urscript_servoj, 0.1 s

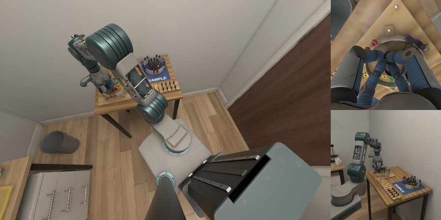R joints -10 -10 19 102 2 60 42, 585 152 69, -1 -2 -100, 92 -40 0, 20, tips 0 -19 157, 14 0 157, 0 20 158, -11 0 157. Torso joints 511. Base. Camera -8 126 651, 37 -27 -89, -59 -81 0
servoj([-0.1755, -0.1685, 0.3338, 1.7746, 0.0288, 1.0432, 0.7270])
rq_move(223)
set_thumb([0.000, -0.019, 0.157])
set_index([0.014, 0.000, 0.157])
set_middle([0.000, 0.020, 0.158])
set_ring([-0.011, 0.000, 0.157])
set_torso([0.511])
set_base([0.000, 0.000, 0.0000])

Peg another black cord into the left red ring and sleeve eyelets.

servoj([-0.1770, -0.1678, 0.3225, 1.7613, 0.0303, 1.0674, 0.7257])
rq_move(239)
set_thumb([0.000, -0.016, 0.156])
set_index([0.009, 0.000, 0.155])
set_middle([0.000, 0.013, 0.154])
set_ring([-0.007, 0.000, 0.154])
set_base([0.000, 0.000, 0.0001])
